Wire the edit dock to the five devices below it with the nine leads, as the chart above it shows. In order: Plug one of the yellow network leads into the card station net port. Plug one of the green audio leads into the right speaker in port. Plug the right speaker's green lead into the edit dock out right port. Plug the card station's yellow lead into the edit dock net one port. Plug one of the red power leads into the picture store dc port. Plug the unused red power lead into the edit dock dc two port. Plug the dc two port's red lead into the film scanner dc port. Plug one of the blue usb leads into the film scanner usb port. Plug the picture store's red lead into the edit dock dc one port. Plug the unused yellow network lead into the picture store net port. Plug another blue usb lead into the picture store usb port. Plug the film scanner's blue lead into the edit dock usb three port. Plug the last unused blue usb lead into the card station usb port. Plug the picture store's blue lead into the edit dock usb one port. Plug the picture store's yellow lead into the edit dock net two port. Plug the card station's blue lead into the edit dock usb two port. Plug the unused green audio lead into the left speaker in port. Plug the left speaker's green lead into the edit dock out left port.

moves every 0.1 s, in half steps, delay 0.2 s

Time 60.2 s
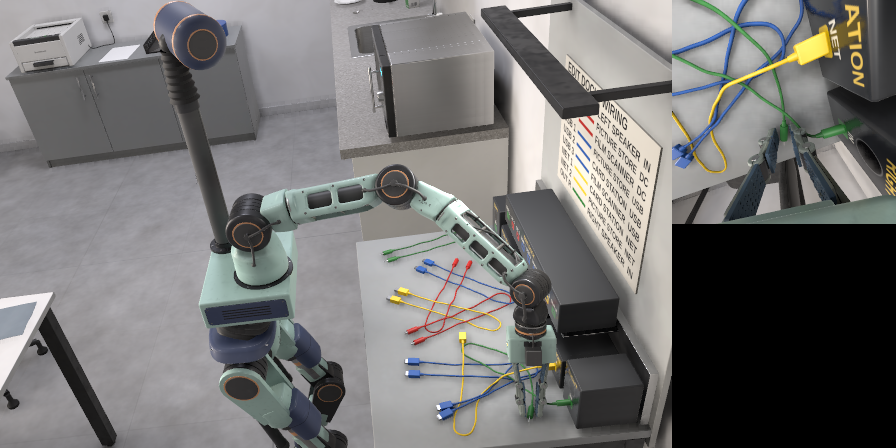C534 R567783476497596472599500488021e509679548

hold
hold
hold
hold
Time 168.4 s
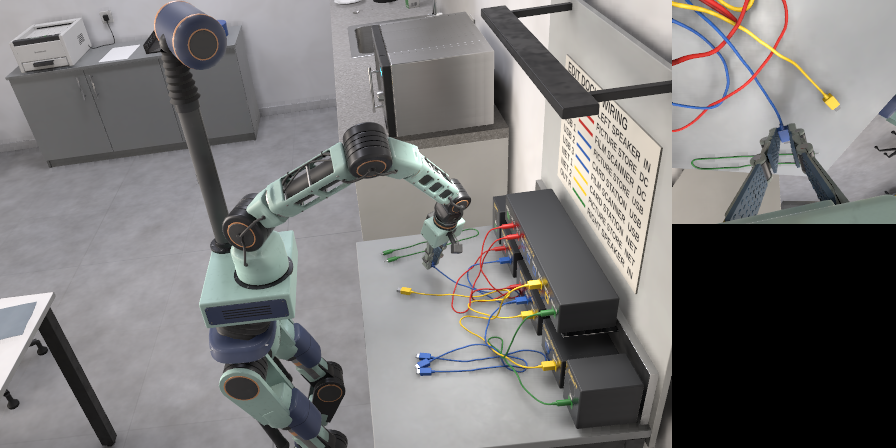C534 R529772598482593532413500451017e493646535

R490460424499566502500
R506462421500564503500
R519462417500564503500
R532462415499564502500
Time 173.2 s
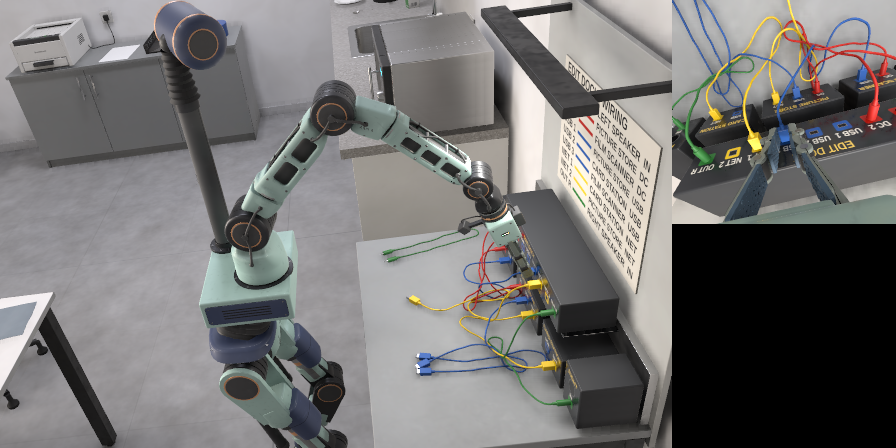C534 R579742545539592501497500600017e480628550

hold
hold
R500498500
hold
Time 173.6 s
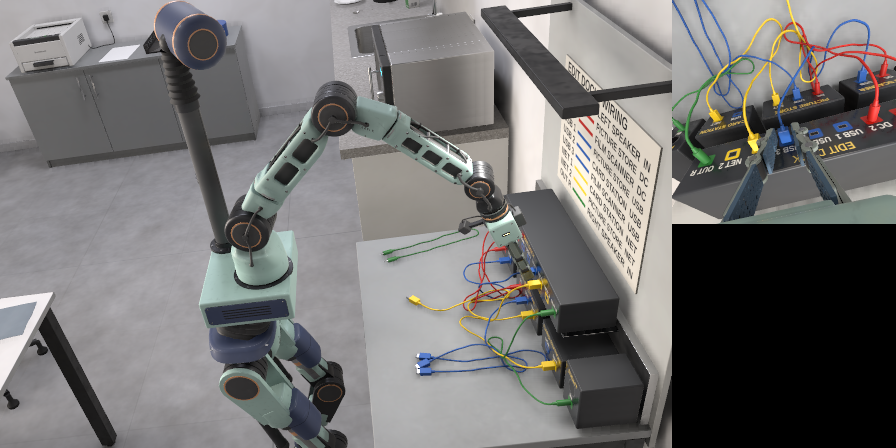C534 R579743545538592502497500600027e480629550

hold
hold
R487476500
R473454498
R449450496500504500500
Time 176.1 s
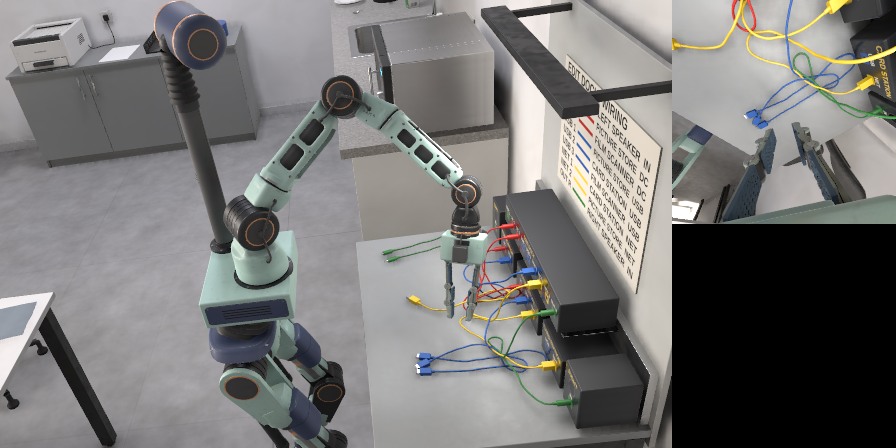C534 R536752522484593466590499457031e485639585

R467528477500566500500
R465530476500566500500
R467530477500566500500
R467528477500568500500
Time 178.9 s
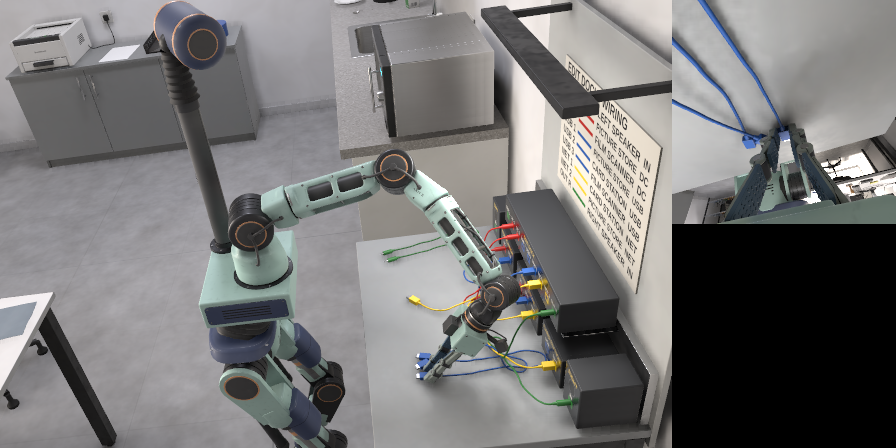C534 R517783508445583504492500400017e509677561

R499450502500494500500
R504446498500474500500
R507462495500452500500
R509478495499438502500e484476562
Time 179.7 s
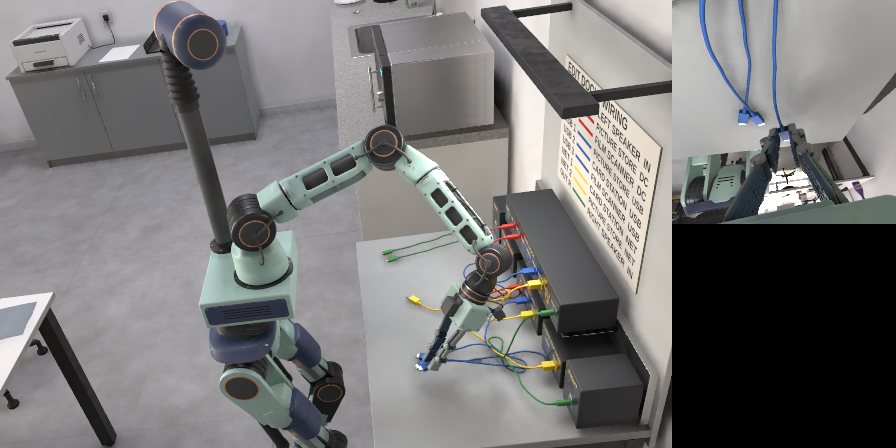C534 R519772507448583480536500407017e505666574

R511492493498432499500
R512492495498432499500
R514494499500432500500
R517494501500432500500
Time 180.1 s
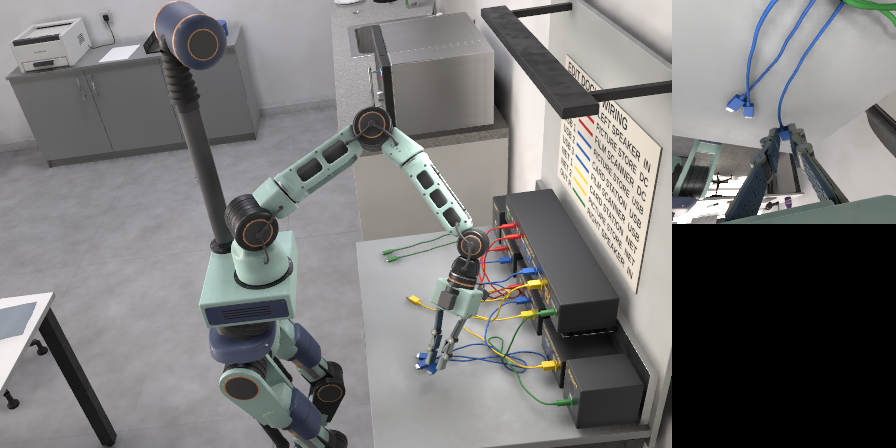C534 R521771506465583457578500437017e498658586

R522494502500432500500
R526494503498434499500
R532494506498432499500
R536494509500432500500
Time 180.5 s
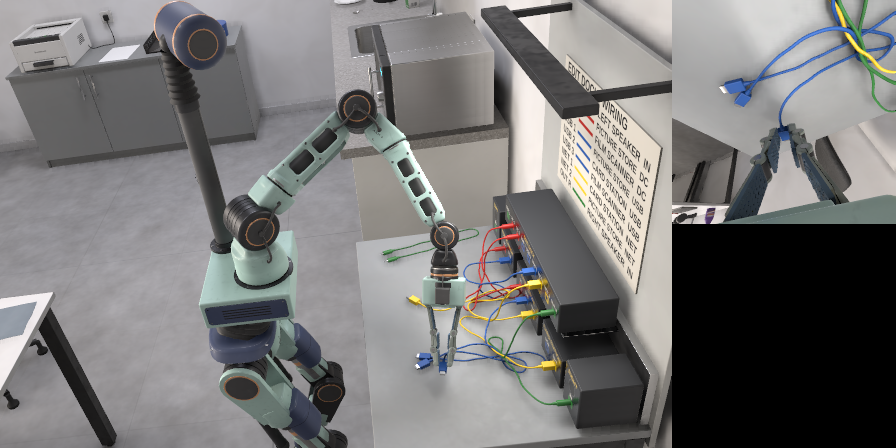C534 R525770506491583445599500484017e491649591

R539494512500434500500
R539494512500434500500
R538494514500432500500
R537494512501432498500
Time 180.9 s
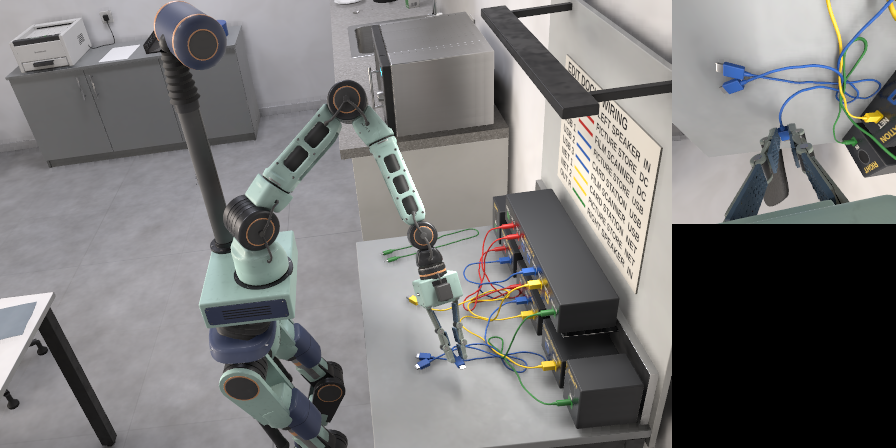C534 R533768507520583447594500535017e486642588

R538490514501432498500e496470427
R538478514503434500500e487462416
R535462514502438501500e469452409
R527432512502456501500
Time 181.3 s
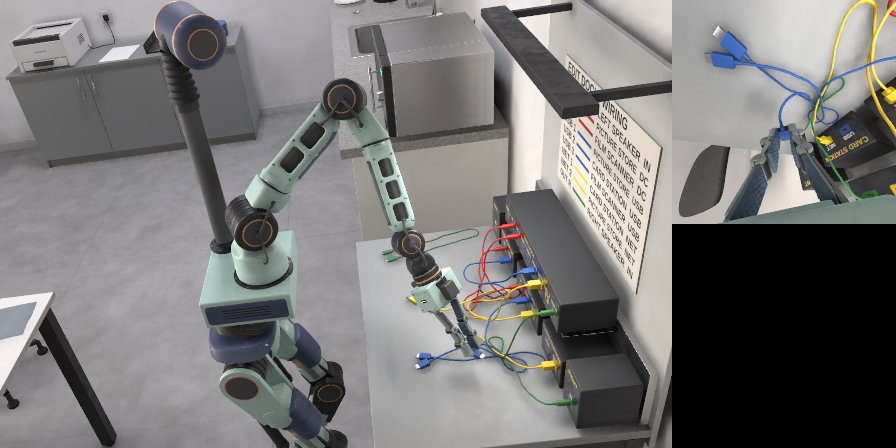C534 R541767510544582464564500577017e485636576

R523408514503474500500
R543420530501470498500
R565454547500458497500e470482436
R574504551500454497500e521516463
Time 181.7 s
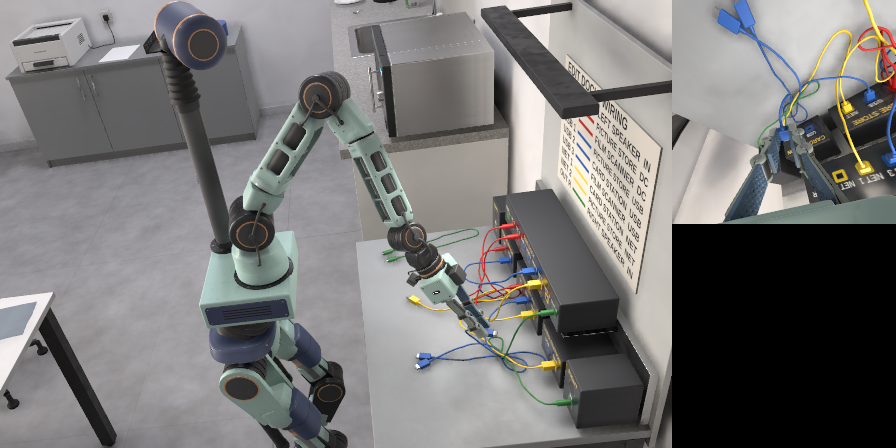C534 R547753514553583481534500594017e473622558

R566546549500458497500e558542483
R542580527501474498500e578560500
R522598502
R515588476
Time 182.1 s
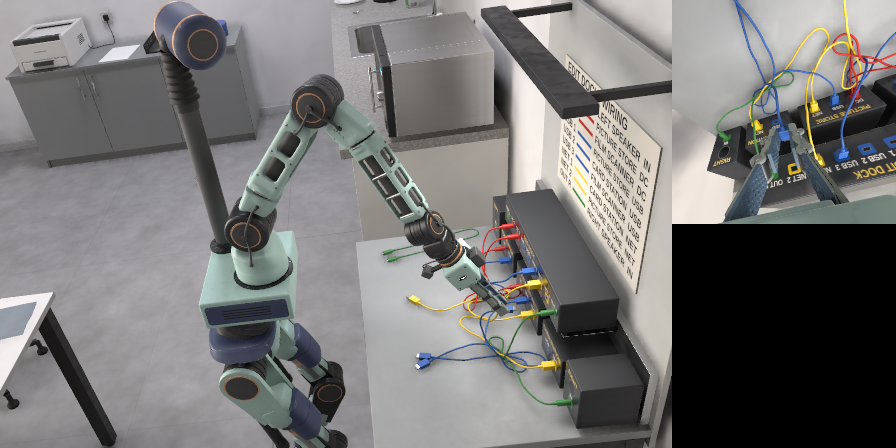C534 R560750523557582496506500600017e474624548

R519570459498500499500
R521548447
R521530450
R513512469
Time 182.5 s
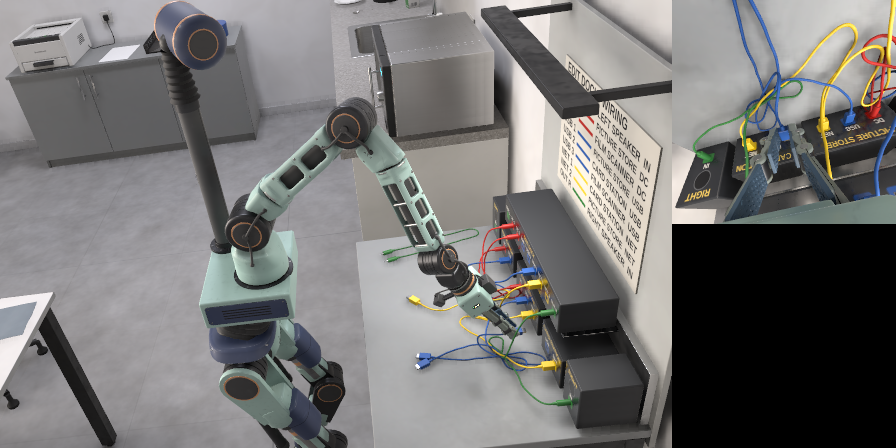C534 R566770521557582502498500600017e489638547

hold
R500500500
hold
hold
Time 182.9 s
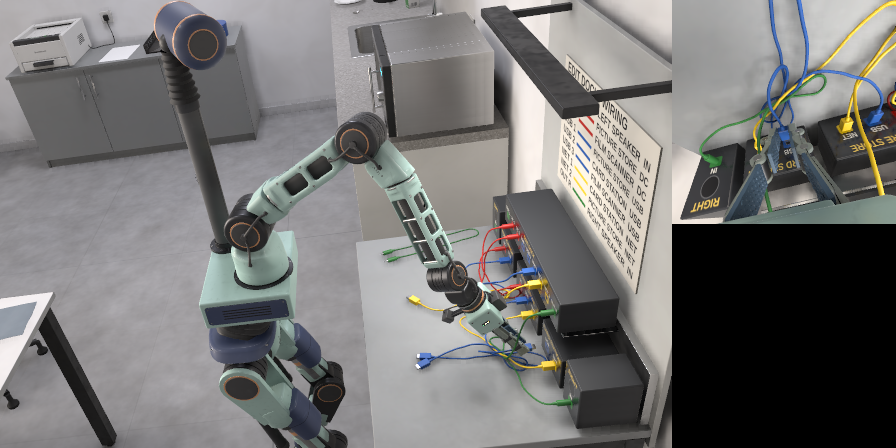C534 R569774514557582502498500600017e492643542

R508502499
R521502499500498500500
R527504499
R528504500499498502500
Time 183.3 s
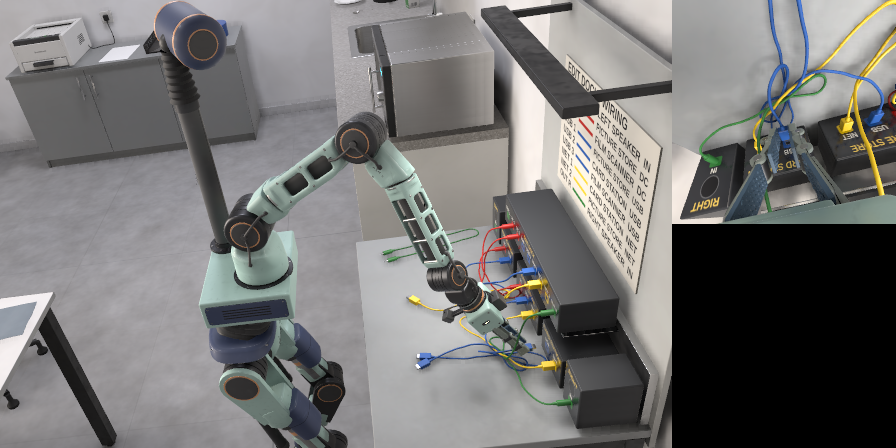C534 R570774514557582501498500600017e493643542

R521506499
R516506500
R516504500501500498500
R518502500
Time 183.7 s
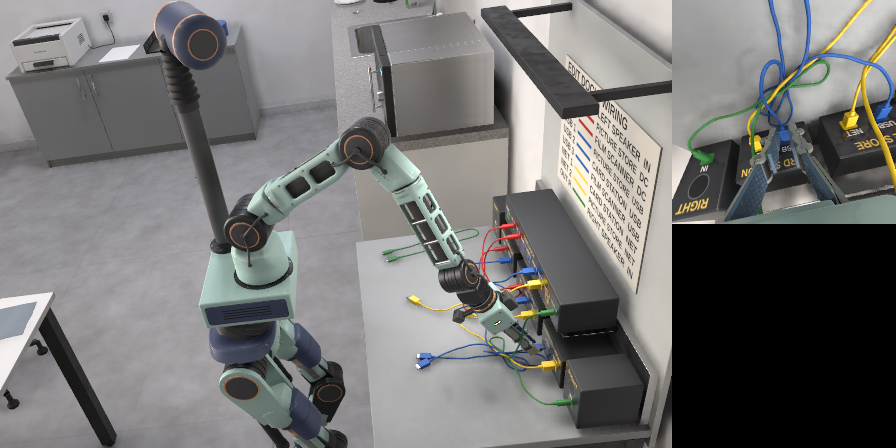C534 R576776514556583502496501600017e494646540

R518502500
hold
hold
R518502500
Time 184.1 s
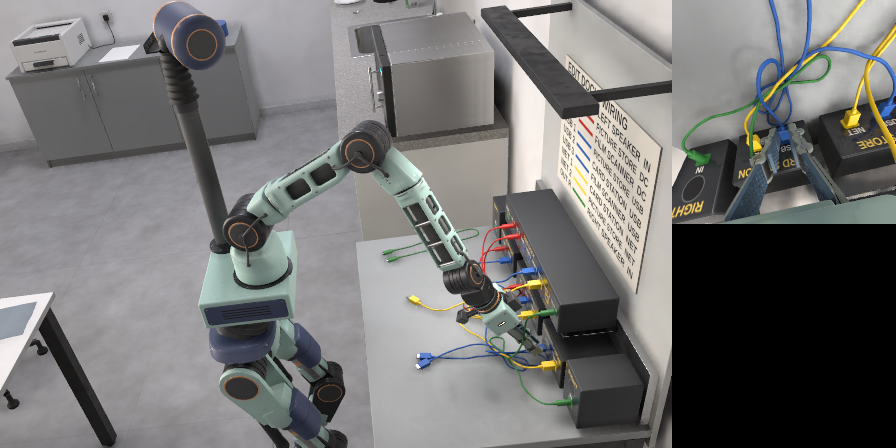C534 R577776514556583502496500600017e495647539

R523502501
R526502501
R524500499
hold
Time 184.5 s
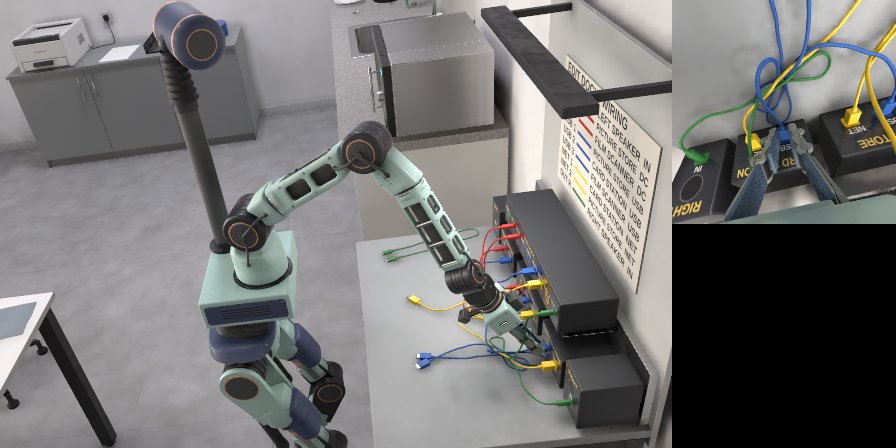C534 R578776514556583502496500600017e495648539

hold
R514502499
R506502499
R501500498
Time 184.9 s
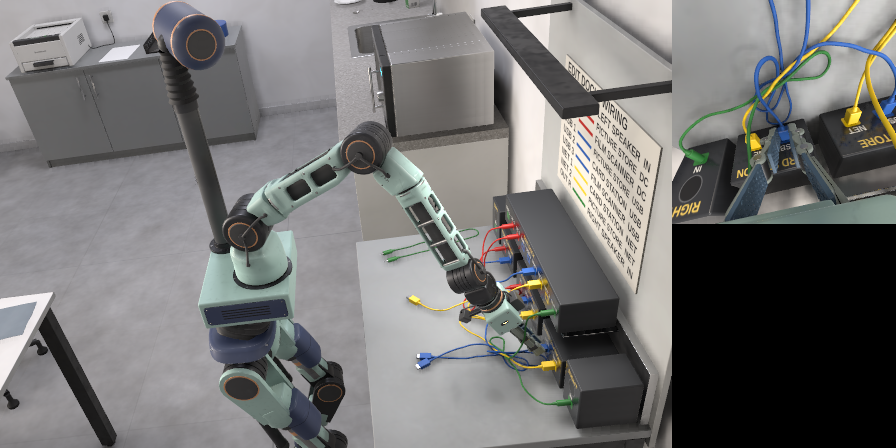C534 R579776514556583502497500600017e495648539

R498500499
hold
hold
hold
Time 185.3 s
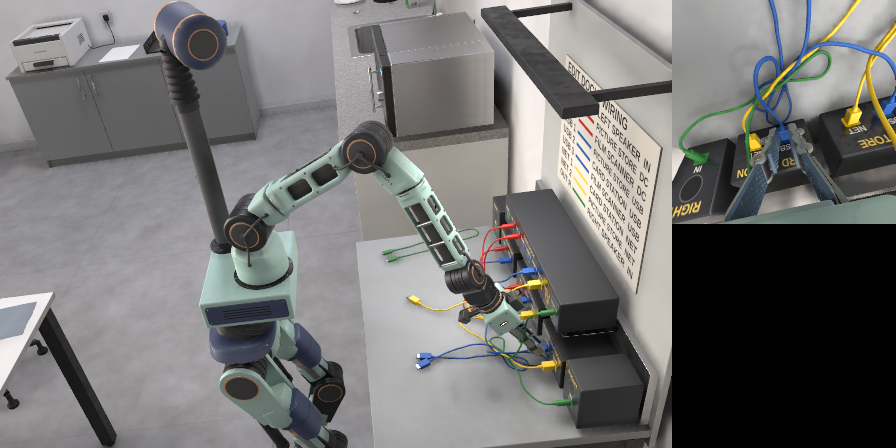C534 R579776514557582502497500600017e495647539

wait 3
R497500497
hold
hold
R498500499500500500510
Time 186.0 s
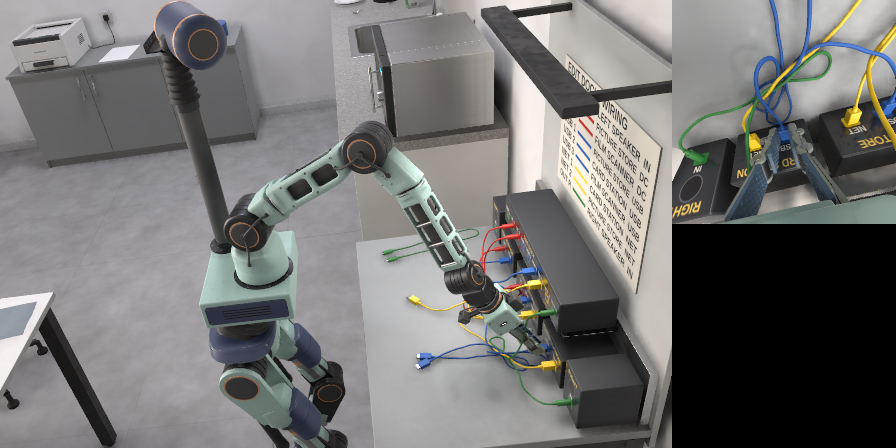C534 R579776514557582502496500600017e495647539

hold
hold
hold
hold
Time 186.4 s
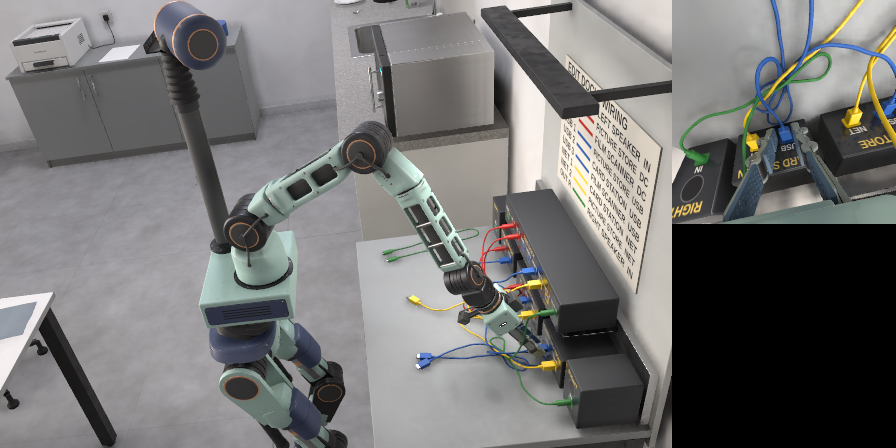C534 R578776514557582502496500600027e495648539

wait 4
R502500501
hold
R502502501
hold
hold
R487476500
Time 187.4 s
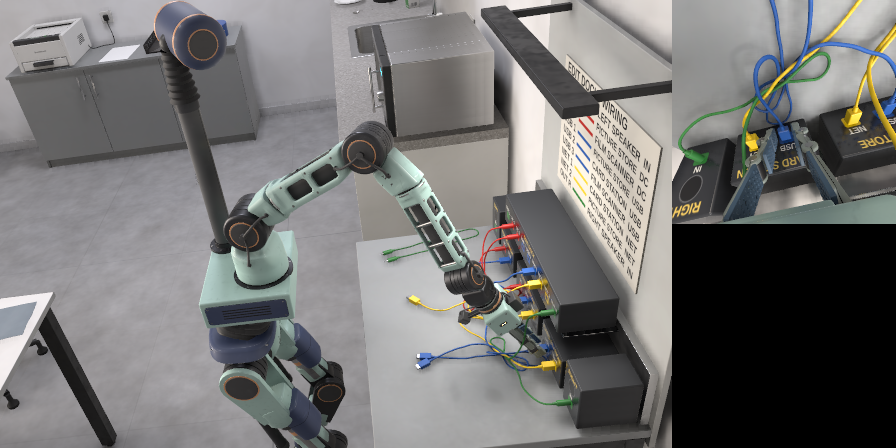C534 R579776514557582502496500600027e495648539

R470454501
R443448509
R418456515
R403468510e454446521
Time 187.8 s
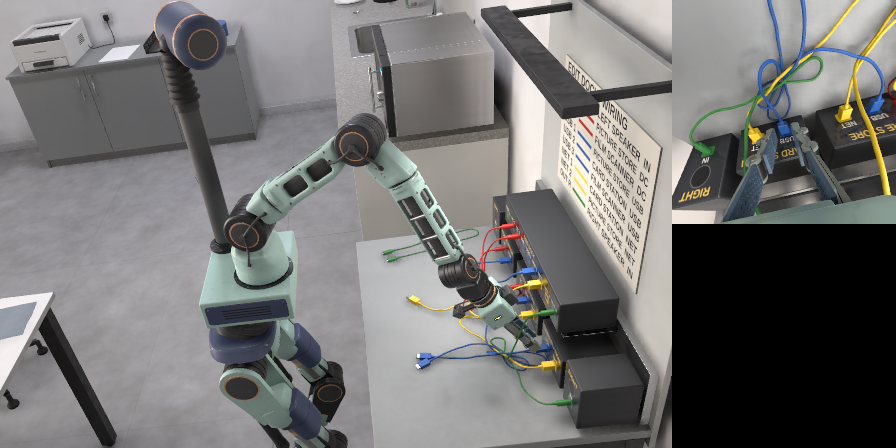C534 R576771514557582502496500600027e492643540

R398474504
R408464498500500503500
R426452495500506503504
R451460496500530503500
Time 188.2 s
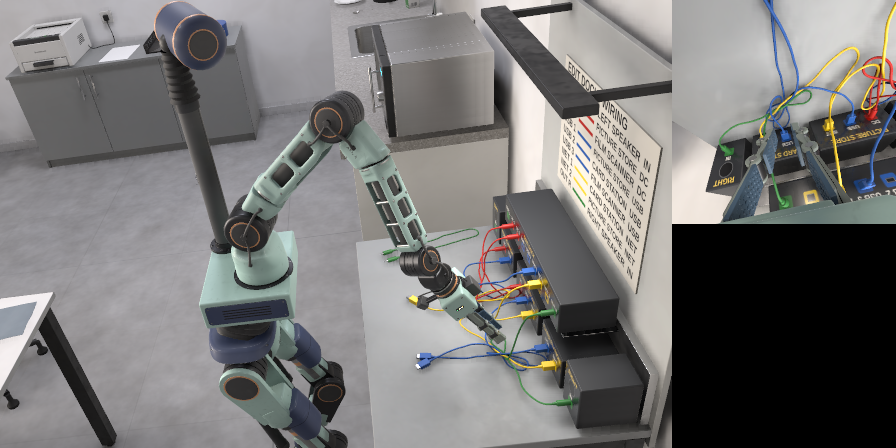C534 R553762516557582502497500600027e481631544

R472480500501554506500
R476494504502564507500
R475500502502568507500
R475502502502568507500
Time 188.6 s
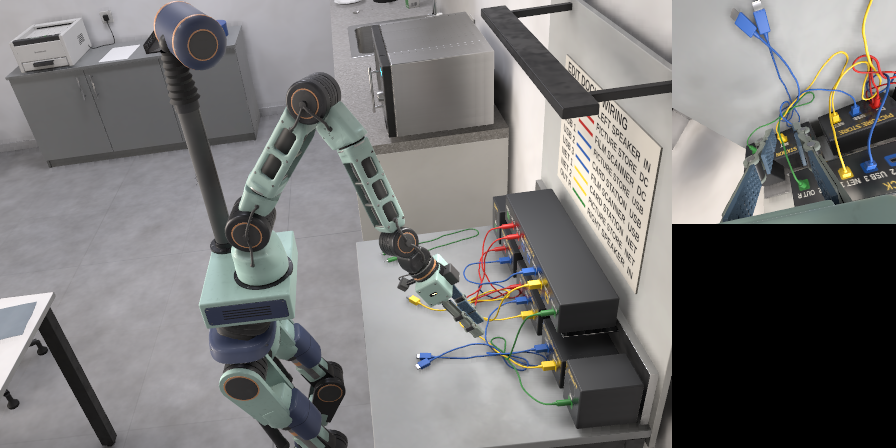C534 R543755515554583487524500597031e471622550

R477502502503568505500
R477500502503568505500
R477502502503568505500
R479504503503570503500e517530564
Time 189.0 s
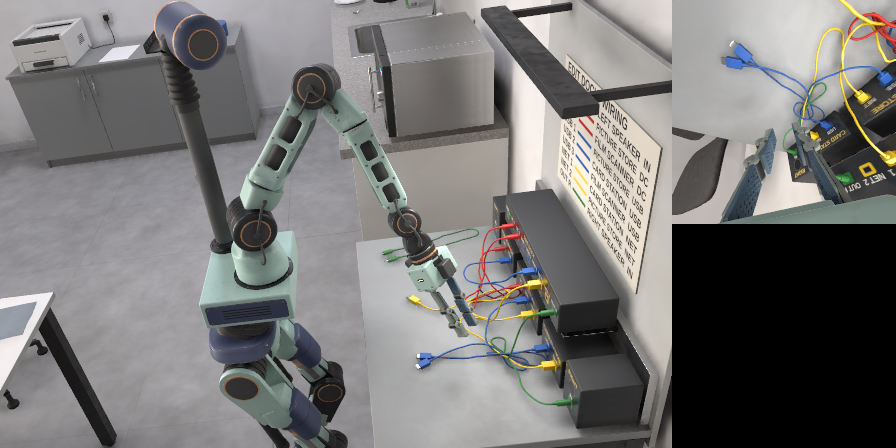C534 R538755515538586465569499573031e471622568

R477506502503568503500e521530546
R475510502503568503500e526532535
R476514504504568501500e531536526
R476518504504566501500
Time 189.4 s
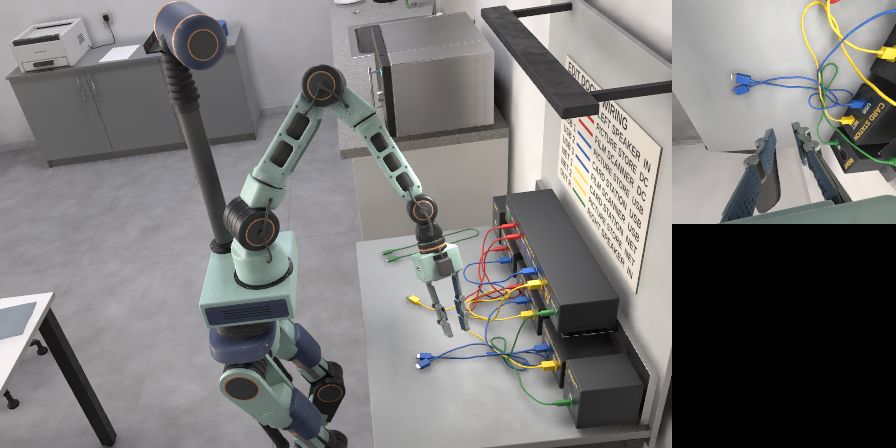C534 R533756516514588455596499529031e475628582

R476520504506566502500
R475520502506568499500
R476520504505568497500
R476520504505566497500
